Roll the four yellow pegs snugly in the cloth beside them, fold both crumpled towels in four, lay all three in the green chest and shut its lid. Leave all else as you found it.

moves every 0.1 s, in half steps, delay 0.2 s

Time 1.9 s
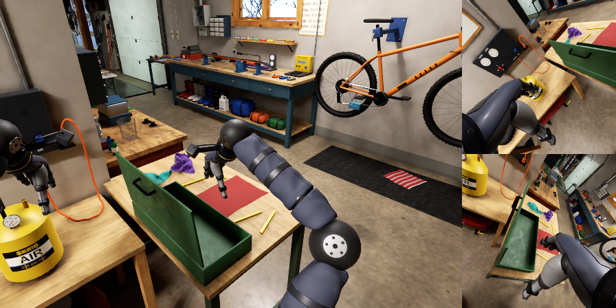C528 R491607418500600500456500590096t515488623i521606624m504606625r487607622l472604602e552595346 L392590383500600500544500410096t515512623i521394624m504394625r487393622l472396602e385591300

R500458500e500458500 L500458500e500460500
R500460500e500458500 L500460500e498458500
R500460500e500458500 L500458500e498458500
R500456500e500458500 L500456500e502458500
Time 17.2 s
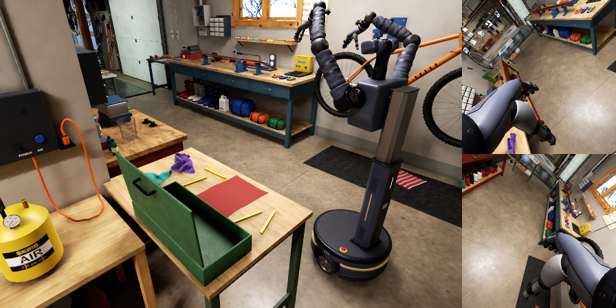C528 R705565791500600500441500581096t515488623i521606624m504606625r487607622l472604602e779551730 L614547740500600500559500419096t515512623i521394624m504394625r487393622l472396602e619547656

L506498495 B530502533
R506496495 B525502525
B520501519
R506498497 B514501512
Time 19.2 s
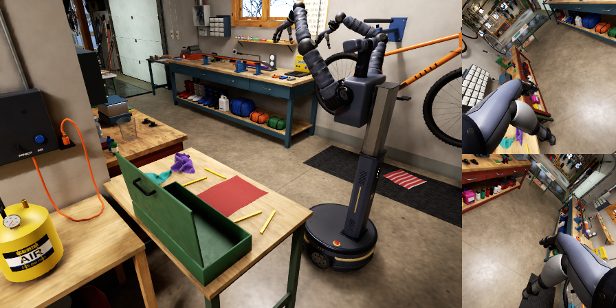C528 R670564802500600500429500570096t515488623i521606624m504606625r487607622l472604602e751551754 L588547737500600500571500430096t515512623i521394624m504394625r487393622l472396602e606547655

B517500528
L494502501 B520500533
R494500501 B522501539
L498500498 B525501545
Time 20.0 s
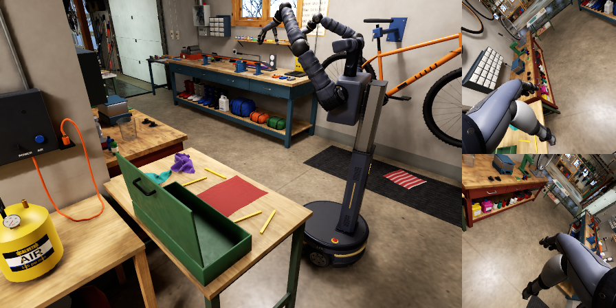C528 R622564802500600500415500552096t515488623i521606624m504606625r487607622l472604602e709551776 L557547720500600500585500448096t515512623i521394624m504394625r487393622l472396602e593547643

L496500498 B537502571
L497500494 B539502574
B541502577
R500498496 B542503581
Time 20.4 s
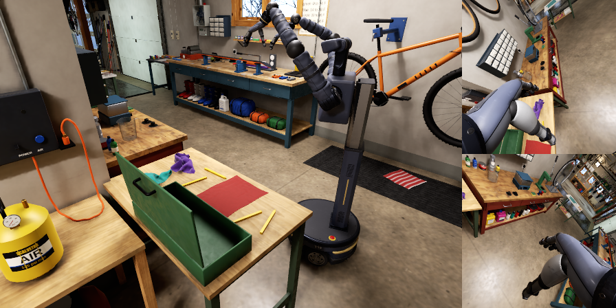C528 R580565793500600500406500533096t515488623i521606624m504606625r487607622l472604602e669551785 L533547699500600500594500467096t515512623i521394624m504394625r487393622l472396602e584547631

B542503583
B543503583
B543504584
R502498496 B543504585
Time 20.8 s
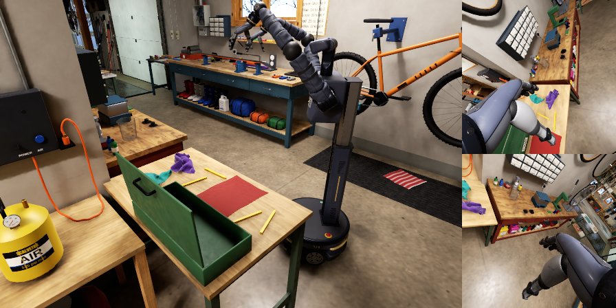C528 R534565771500600500400500509096t515488623i521606624m504606625r487607622l472604602e622551786 L512547669500600500600500491096t515512623i521394624m504394625r487393622l472396602e578547615

B543504583
B543504580
B542504579
B540503576
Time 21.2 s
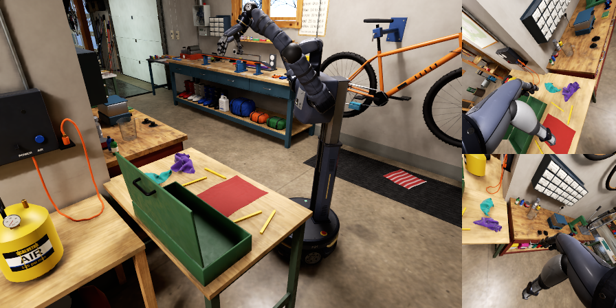C528 R494565737500600500401500483096t515488623i521606624m504606625r487607622l472604602e576551773 L500547632500600500599500517096t515512623i521394624m504394625r487393622l472396602e577547597

B538503572
B537503569
B535503566
B532503561
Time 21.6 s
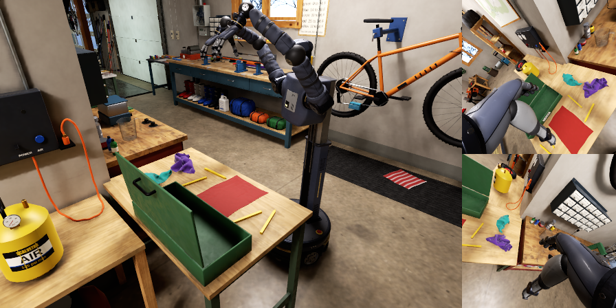C528 R464565692500600500409500458096t515488623i521606624m504606625r487607622l472604602e538551753 L496547593500600500591500542096t515512623i521394624m504394625r487393622l472396602e579547582

B530502555
R504498504 L502498502 B527502548
B524502543
B521501538
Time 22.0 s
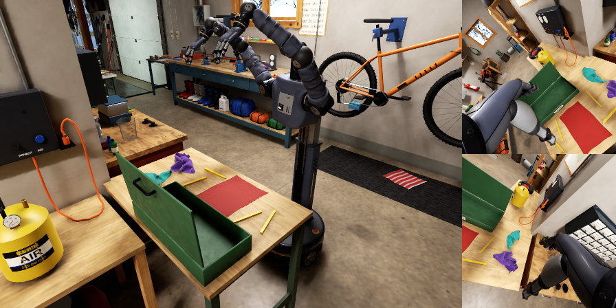C528 R451565661500600500417500444096t515488623i521606624m504606625r487607622l472604602e512551731 L499547568500600500583500556096t515512623i521394624m504394625r487393622l472396602e584547570

B518501531
B515501526
B511501520
L500498504 B508501514
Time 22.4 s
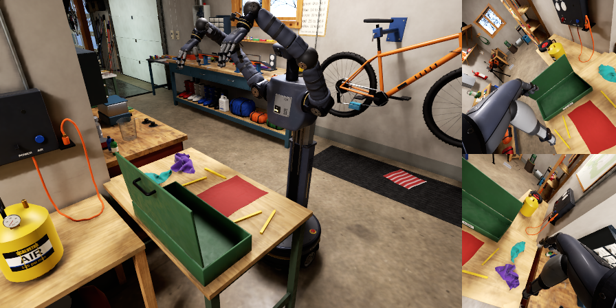C528 R445565636500600500425500434096t515488623i521606624m504606625r487607622l472604602e499551716 L504547550500600500575500566096t515512623i521394624m504394625r487393622l472396602e587547564

R501498508 B504501508
hold
hold
L502500504
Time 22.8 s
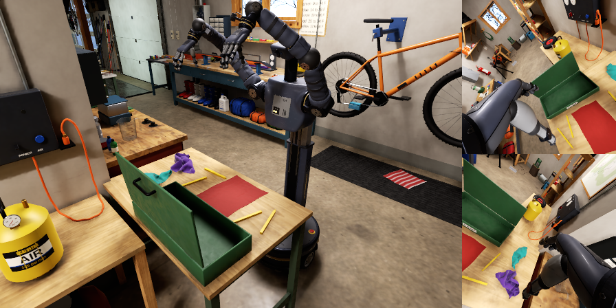C528 R444565632500600500426500432096t515488623i521606624m504606625r487607622l472604602e496551712 L505547547500600500574500568096t515512623i521394624m504394625r487393622l472396602e587547562

R502500498
hold
hold
hold
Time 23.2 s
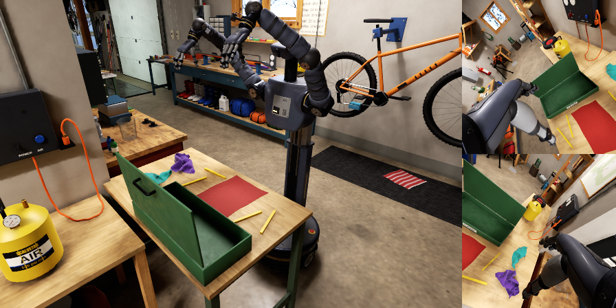C528 R444564632500600500426500432096t515488623i521606624m504606625r487607622l472604602e495551712 L505547547500600500574500568096t515512623i521394624m504394625r487393622l472396602e588547562

hold
hold
hold
R502508498 L504512496500502500500 B500500500
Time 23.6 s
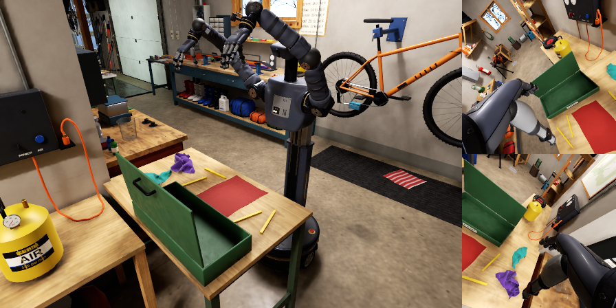C528 R444564632500600500427500432096t515488623i521606624m504606625r487607622l472604602e495551712 L505547547500600500573500568096t515512623i521394624m504394625r487393622l472396602e588547562

R506520497r500498500l500499501 L507530491500506500500t500499500r500502500l500501501
R510536497t500505502i500497501m500499500 L514554484500514500500t500495502i500503501m500502500
R513550494500498500500t500503501m500497500r500497500l500498501 L520576478500518500500t500498501m500503500r500503500l500502501
R515562492t500506502i500497501 L523592473500522500500m500503500e562540425
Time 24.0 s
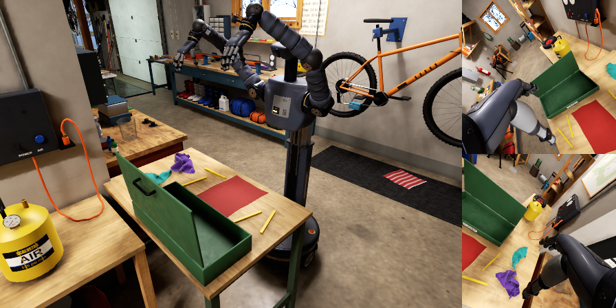C528 R445567631500600500427500432096t515488623i521606624m504606625r487605622l472604603e495552714 L506552546500600500576500566096t515511623i521394624m504394625r488394622l472396603e593549555

R515568492t500514503i500492502m500494500r500497500l500498501 L525600473502524500500t500498500i500502500m500503500r500503500e563546429
R515572494t500501500i500499500m500499500 L525602473502524500500t500495501i500503501m500501500l500501501
R516572496500498500500t500505501i500497501m500499500r500497500l500498501 L523598475500524500500t500497500i500503500m500503500r500503500l500499500
R516570496t500495498i500501499m500498500l500501500 L522596477500526500500t500495501i500503501m500502500l500502501
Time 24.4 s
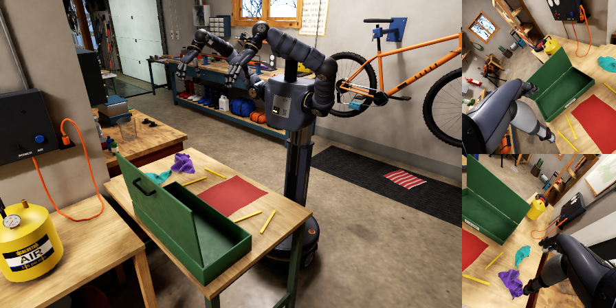C528 R448583630500600500427500431085t515499626i521598626m504601625r488602622l472601604e493557719 L512575540500600500586500550094t515507624i521399625m504398625r488398622l472398604e606559539

R515570494500498500500t500503500i500497500m500497500r500497500l500498501 L520596478500526500500t500490502i500505501m500503500r500503500l500504502e541558455
R515572494t500498499i500501499m500497500l500502499 L519594476500524500500t500498500i500499500m500501500e542554463
R515570494500498500500t500500499i500503498m500496500r500497500l500499500 L521592476502524500500t500492500i500503500m500503500r500503500l500501501e539554468
R515570494i500505498 L520592478502524500500t500503499i500499499m500503500e535558470
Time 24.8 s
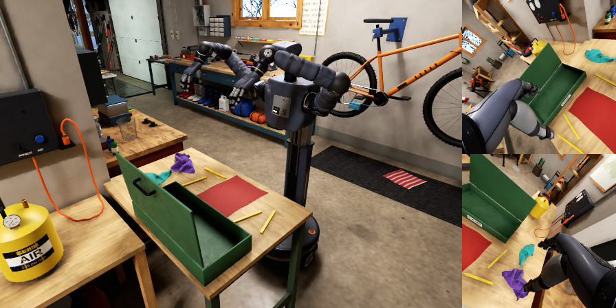C528 R451597629500600500428500430084t515498625i521595627m504599625r488599622l472600604e491561723 L516593535500600500594500535083t515500626i521403627m504400625r488401622l472403606e615572529

R515570494500498500500t500502500i500500498m500496500r500497500l500496502 L518590480500524500500t500502499i500502499m500505500r500503500l500501500e531556474
R515572494t500508501i500504499l500496503 L516588482500524500500i500502499e528552479
R515570494t500518501i500497500m500495500r500497500l501495503 L514586482500524500500t500496500i500501500m500501500r500504500l500502501e526550483
R515570494500498500500t500501500i500500499m500498500l501499500 L514586482500524500500t500483500i500507501m500504500e523548485
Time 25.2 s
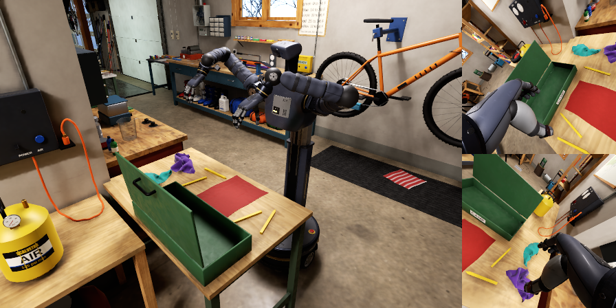C528 R455614627500600500429500430080t515500625i521596627m504595625r488596622l472598606e489564724 L520615530500600500599500515081t515501625i521405625m504405625r488404621l472404606e622584524

R515570494t500497499i500495499m500497500r500496500l500497501 L514584482500524500500t500499500i500501500m500501500r500504500l500503501e519546488
R515570494t500499499i500503499 L512582485500524500500t500494500i500506500m500504500r500502500e515544490
R515572494500498500500t500512500i500499501m500496500l500497502 L511582487500524500500t500505499i500499499m500503500r500503500l500501500e509546491
R515570494t500501500i500497500m500498500r500498500l500497501 L509578487500524500500i500498500m500501500l500501501e507538493
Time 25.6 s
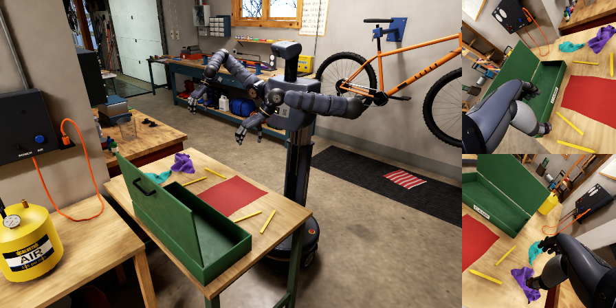C528 R458630626500600500430500429073t515504625i521594626m504591625r488592622l472594607e487566722 L523634527500600500600500497071t515493625i521409626m504407625r488408621l472407608e626594521

R515570494t500498500i500492499m500497500r500497500l500496501 L507576487500524500500t500496500i500502500m500502500r500503500l500503501
R516570496500498500500t500502500i500501500l500498501 L505576491500526500500t500499500m500503500
R516572496t500514499i500500501m500496500r500498500 L505576493500526500500t500498500m500505500r500503500l500503501
R515572494t500500499i500497500m500498500r500497500l500501499 L503574492500524502500i500503500
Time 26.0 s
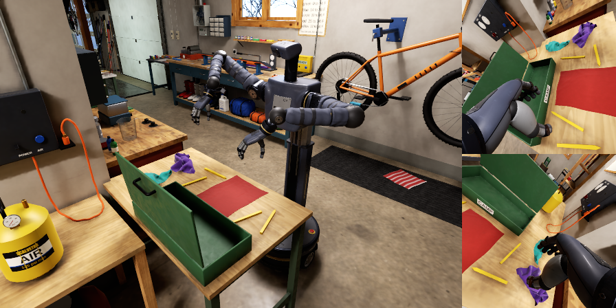C528 R461643625500600500430500428066t515508625i521589626m504588625r488589622l473588610e483568718 L525649524500600500598500481067t515492624i521410626m504410625r488411621l472410609e627603520

R515570494500498500500t500497500i500493499m500497500r500496500l500498500 L501572494500524502500t500495500i500501500m500501500r500504500l500503500
R515568492i500494499 L500572496500526500500t500498500i500502500m500502500e481532496
R515570494t500506500i500504500l499501499 L497570494500528500500t500495500r500503500l500503500e475528497
R515572494498498500500t501517498i500501500m500496499l499503499 L495568492500530500500t500486499i500508500m500505500
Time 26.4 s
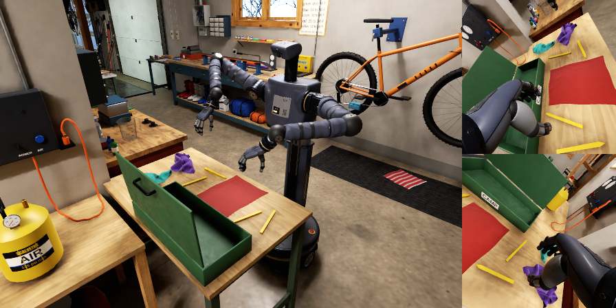C528 R464659624500600501432500427060t515511624i521586626m504585625r488585622l473585610e476573712 L525665523500600500593500463062t515490624i521413626m504414625r488415621l472413609e625611519

R515572494t500502500i500497500m500496500r500496500l499502498 L493566491500530500500t500498500i500504500r500503500l500503500
R515568494500498500500i500497500m499500500r500497500 L489562491500530500500i500504500
R515570494t500499500m500498500r500496500l500497499 L489564489500530500500t499500500m500502500r500504500l500503500
R513570494t500498500i500499500m500497500l500500499e474540461 L489562487500530500500t500501500i500503500m500503500
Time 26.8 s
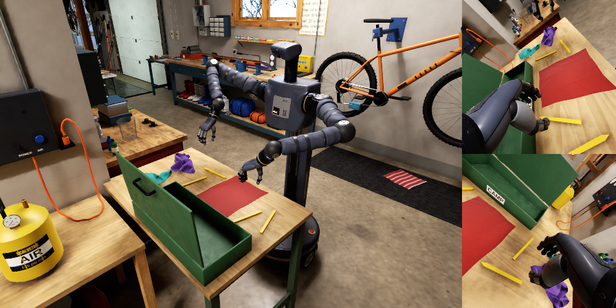C528 R468674622500600500432500426049t515519624i521585626m504581625r488583622l473584610e470583706 L524679521500600500582500443049t515483624i521419626m504418625r488418621l472416609e617619519

R515572494t500501500i500494499m500495500r500496500l500496500e476530450 L486560485498530500500t500495500m500501500r500503500l500503500
R515570494500498500500t500504500i500499500m500499500r500498500l500498500e481524440 L484558484498530500500t500500501i500503500m500503500
R515570494t501515498i500495500m500498500r500498500l500497500e484530441 L484558484500530500500t500495500i500503500m500502500r500503500l500503500
R513566494t500501500i500495500m500498500r500498500l500497500e488514429 L484552484500528500500t501487498i500508499m500505499
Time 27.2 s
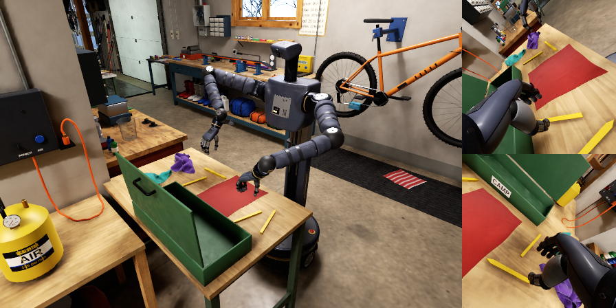C528 R472691621500600501433500426047t515517624i521581625m504578625r488578622l473581609e465590695 L521694518500600500565500424046t515482624i521421626m504421625r488422622l472420609e606627521

R512558497498498500500m500497500r500497500l500497500e501490397 L487544487498524500500t500498500i500502500m500501500l500502500
R510540497t499496500i500499499m500499500e509478400 L491530491498518500500t500504500m500502500
R508524499500500500500t500497500i500498500m500499500e510482428 L495518494500512500500i500498500
Re508490463 L500508498
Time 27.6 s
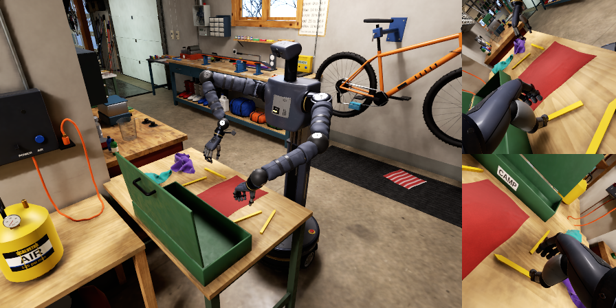C528 R474703620500600500434500425041t515520624i521577625m504576625r488576622l473578609e465590677 L518703515500600500552500414036t515476624i521426625m504424625r488424622l472422609e593633526

R500502502 Lt500501500
hold
hold
hold
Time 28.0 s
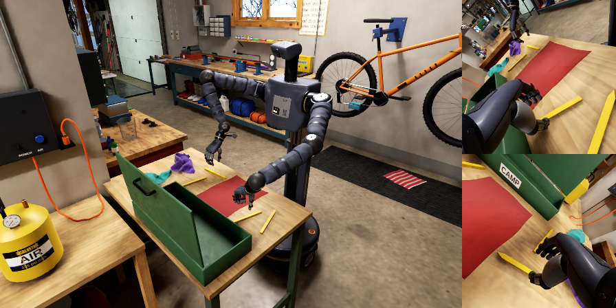C528 R474705620500600500434500425041t515519624i520575625m504575625r488576622l473578609e465589672 L518705515500600500548500413042t515482624i521425625m504425625r488424622l472422609e591633527

hold
L500500498
hold
hold
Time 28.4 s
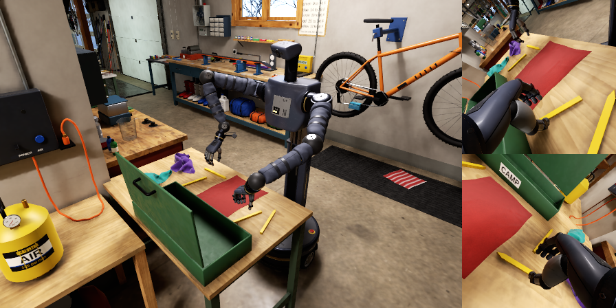C528 R474705620500600500434500425041t515519624i520575625m504575625r488576622l473578609e465589672 L518705515500600500549500413042t515482624i521425625m504425625r488424622l472422609e591633527

L500500500
hold
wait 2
R498498504502500498500
R495498511504500496500e500494514
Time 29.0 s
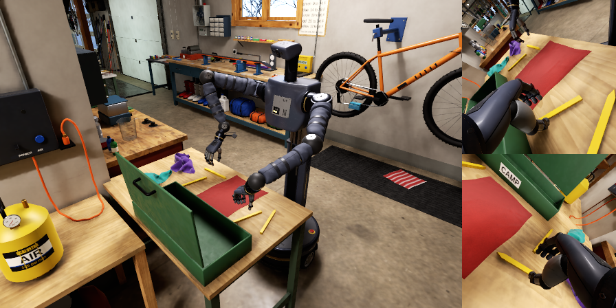C528 R475705620500600500434500425041t515519624i520575625m504575625r488576622l473578609e465589672 L518705514500600500549500413042t515482624i521425625m504425625r488424622l472422609e591633527

R492496517506502495500e499492524
R488492521507502491500e500488534
R487488526507500487500e503482542
R487484530506500483500e504480554
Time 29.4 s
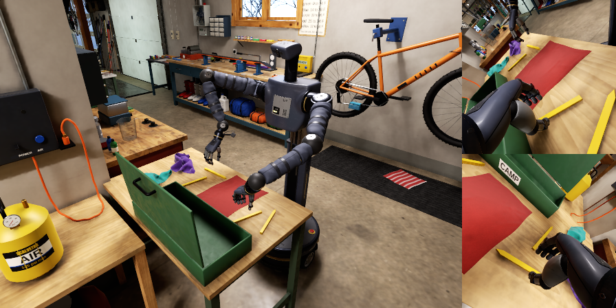C528 R473704624506600505434507426041t515519624i520575625m504575625r488576622l473578609e465587677 L518705514500600500549500413042t515482624i521425625m504425625r488424622l472422609e591633527

R489476529502502480500e505482568
R487466526496502478500e509484582
R482458522488500481500e514490593
R474456521483502488500e519498601
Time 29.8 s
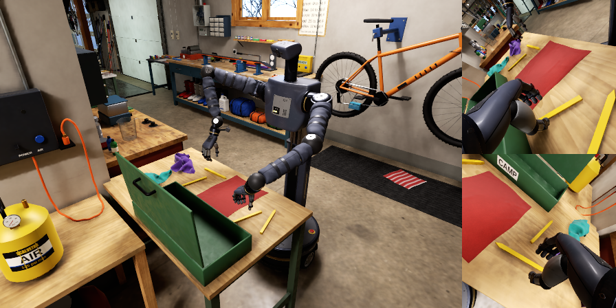C528 R470698630520598504435516426041t515519624i520575625m504575625r488575622l473578609e467583691 L518705514500600500549500413042t515482624i521425625m504425625r488424622l472422609e591633527

R464458524479504496500e524510604
R457464531482506504500e526522606
R452474539487510509500e529536603
R453488545492512515500e533552599
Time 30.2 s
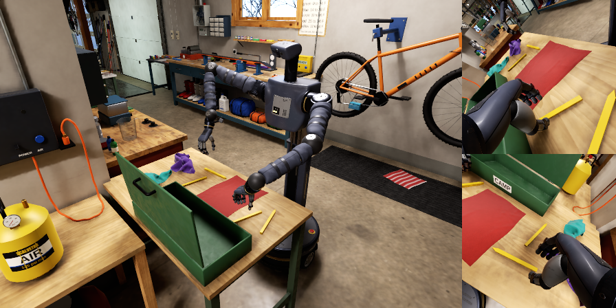C528 R462689635521597489432507427041t515519624i520575625m504575625r488575622l473578609e471585714 L518705514500600500549500413042t515482624i521425625m504425625r488424622l472422609e591633527

R461502547496514517500e534568591
R471510543498514516500e537580582
R480520536502512514500e538592572
R491528525503510510500e536600554
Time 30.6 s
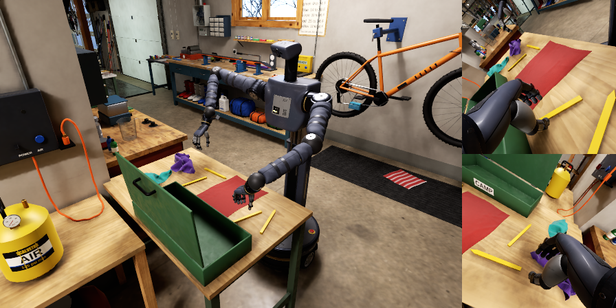C528 R454690644510598485426497433041t515519624i520575625m504575625r488575622l473578609e479599734 L517705514500600500549500413042t515482624i521425625m504425625r488424622l472422609e591633527

R502532516505508508500e535604540
R510536503507506507500e533612525
R519536490509504505500e529614509
R525532475508500503500e526612495
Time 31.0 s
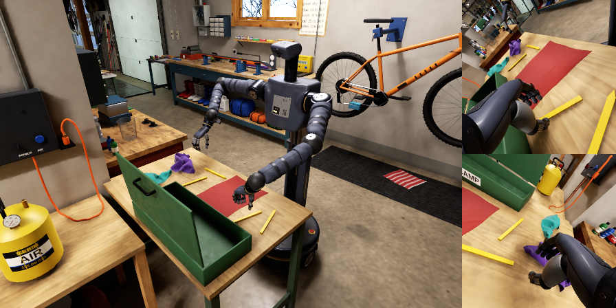C528 R454697648503599488422494438041t515519624i520575625m504575625r488575622l473578609e487621743 L518705514500600500549500413042t515482624i521425625m504425625r488424622l472422609e591633527

R531530468508498503500e522606481
R534524460508496501500e519598470
R535518452506494501500e516590460
R537510448506492501500e513582454
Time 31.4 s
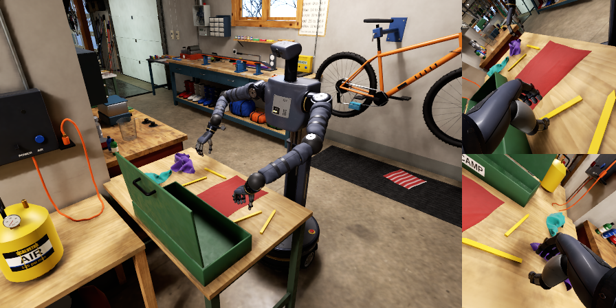C528 R460703641501600494423497436041t515519624i520575625m504575625r488575622l473578609e491644739 L518705514500600500549500413042t515482624i521425625m504425625r488424622l472422609e591633527

R538504447506490501500e511572451
R537500450504490502500e507560451
R533496452502490502500e507550453
R530494459502490500500e505542455
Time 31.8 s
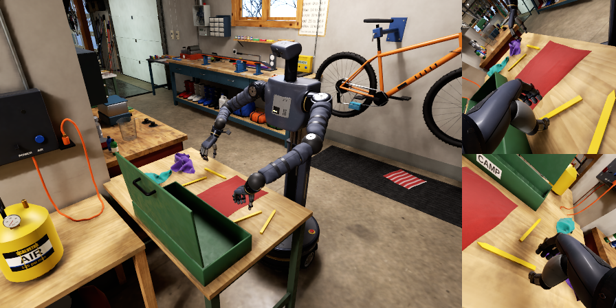C528 R469704629501600498428499430041t515519624i520575625m504575625r488575622l473578609e494660729 L518705514500600500549500413042t515482624i521425625m504425625r488424622l472422609e591633527

R524492465502492500500e504532461
R521494472502494500500e502524468
R514494478502496502500e501516476
R509498487e500510486
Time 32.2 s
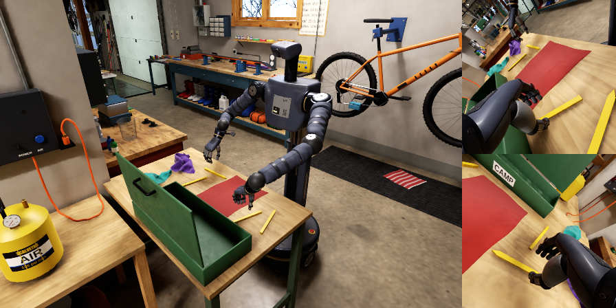C528 R474703622500600500432500427041t515519624i520575625m504575625r488575622l473578609e495668720 L518705514500600500549500413042t515482624i521425625m504425625r488424622l472422609e591633527

R504498496500498500500e502504496
hold
hold
hold
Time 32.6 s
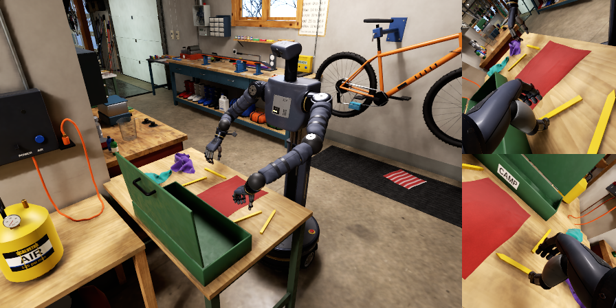C528 R475702620500600500433500426041t515519624i520575625m504575625r488575622l473578609e495669718 L518705514500600500549500413042t515482624i521425625m504425625r488424622l472422609e591633527

R498510502t500501500i500499500l500499500 L498508500t500499500i500501500r500501500l500501500
R498522502t500506500i500496500m500499500r500498500l500498500 L494518501t500497500i500503500m500502500r500503500l500503500
R496542502t500503500i500498500l500498500 L492536501t500493499m500501500
R496560502t500510499i500494499m500497500r500497500l500498500 L490550501498500500500t500498500m500503500r500503500
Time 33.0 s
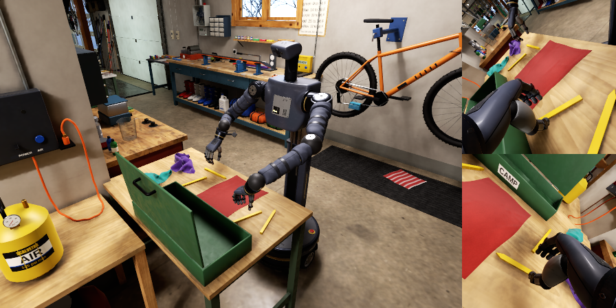C528 R474706621500600500433500426037t515522624i520573625m504575625r488575622l473576609e496669719 L517708514500600500549500413039t515480624i521427625m504426625r488425622l472424609e590634528

R498568502t500501500i500498500m500500501 L492558501t500495500i500503500m500501500
R500564502t500506499i500496499m500498500 L496556500t500501500i500501500m500501500
R500548500t500495501i501502501m500499500 L500544502t500501500
R500530500 L502526500i500499500
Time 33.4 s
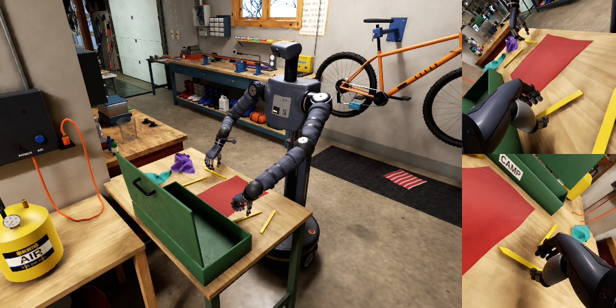C528 R474718621500600500433500426031t515526624i520570625m504574625r488572622l473575609e500672720 L515718515500600500549500413033t515476624i521429625m504428625r488428622l472425609e582641534

R502514500 L500510500
Ri500501500
L500500500
hold
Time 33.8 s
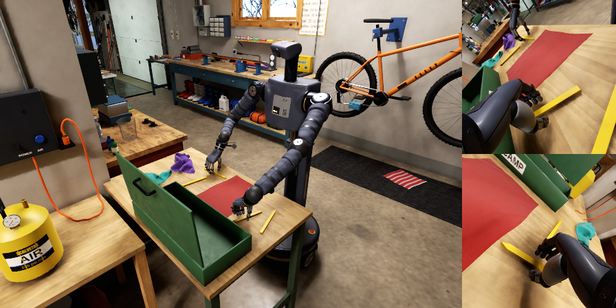C528 R474722621500600500433500426035t515522625i521572626m504572625r488572622l473575609e501673719 L516722515500600500549500413035t515478624i521428625m504428625r488428622l472425609e580643537

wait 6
L498500500
R500502500 L500502500
R498506500 L500506502
R500508500 L500508500
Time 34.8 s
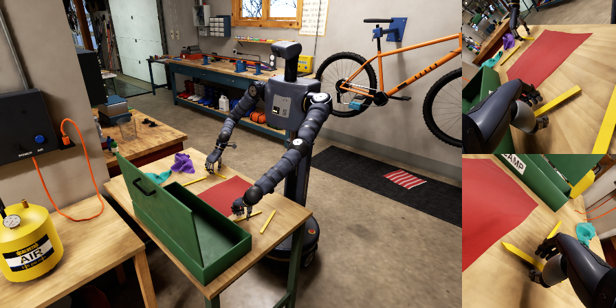C528 R474723621500600500433500426036t515522625i521572626m504572625r488572622l473575609e501673719 L516722515500600500549500413035t515478624i521428625m504428625r488428622l472425609e579643537

R500506502 L500506500
R500506502 L500506502
R500506500 L500506500
R502506500 L500506500
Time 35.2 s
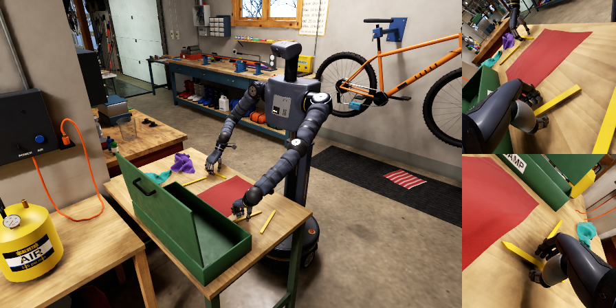C528 R474724621500600500433500426036t515522625i521572626m504572625r488572622l473575609e502674719 L516724515500600500549500413035t515478624i521428625m504428625r488428622l472425609e578644538

R500506500 L500506500
R500506500 L500506500
R500510500 L500508500
R500500500 L500500500
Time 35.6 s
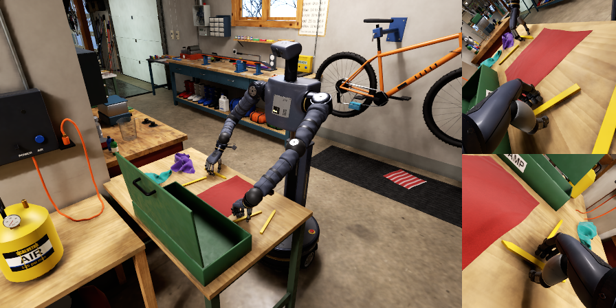C528 R474724621500600500433500426036t515521625i521572626m504572625r488572622l473575609e502674719 L516725515500600500549500413035t515478624i521429625m504428625r488428621l472425609e575645540

hold
hold
hold
Li500499500
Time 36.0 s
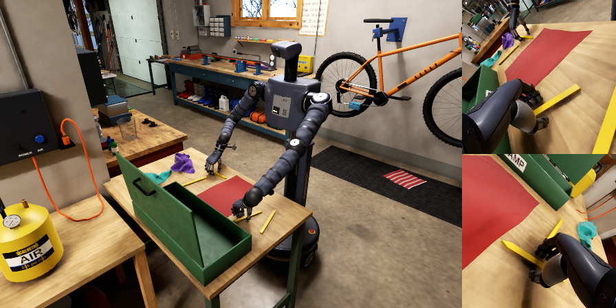C528 R474724621500600500433500426036t515521625i521572626m504572625r488572622l473575609e502674719 L516725515500600500549500413035t515478624i521428625m504428625r488428622l472425609e577645539

hold
Rt500506500i500494500m500495500r500495500l500495500 Lt500496500i500504500m500504500r500505500l500505500
hold
Rt500506500i500494500m500495500r500495500l500495500 Lt500496500m500504500r500505500l500505500
Rt500505500i500494500m500495500r500495500l500495500 Lt500497500i500505500m500504500r500505500l500505500
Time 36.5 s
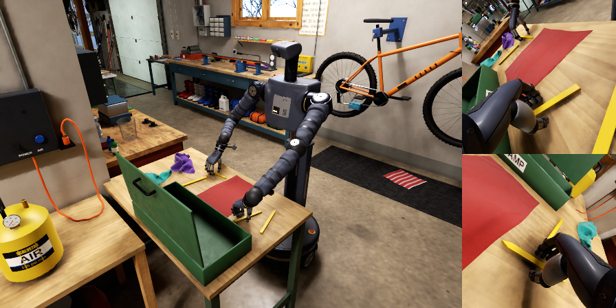C528 R474724621500600500433500426031t515524625i521569626m504570625r488570622l472572609e502674719 L516725515500600500549500413032t515476624i521429625m504430625r488430622l472428609e577645539

Rt500505500i500494500m500495500r500495500l500495500 Lt500497500m500504500r500505500l500505500
Rt500505500i500494500m500495500r500495500l500495500 Lt500497500i500505500m500504500r500505500l501505500
Rt500506500i500493500m500495500r500495500l500495500 Lt500497500i500505500m500504500r500505500l501505500
Rt500506499i500493499m500495500r500495500l500495500 Lt500496500i500505500m500504500r499505500l500505500
